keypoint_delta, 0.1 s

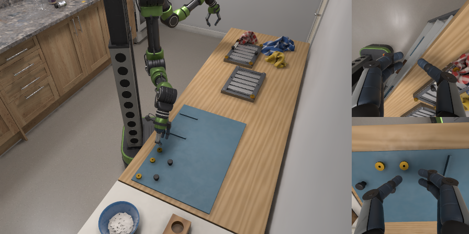R -66 961 843, 0 100 1, 37 -1 93, 33, tips 0 -26 145, 12 24 146, -12 24 147. L 287 906 2002, 0 100 -1, 100 0 4, 30, tips 0 24 145, 12 -23 146, -12 -23 147. Base. Camera 1904, 0 69 72, 100 0 0

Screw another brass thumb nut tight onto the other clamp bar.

R481517487501500502499501493t500500500i500500500m500500500 L500500500505500500496500500t500499500i500500500m500500500 B500500500
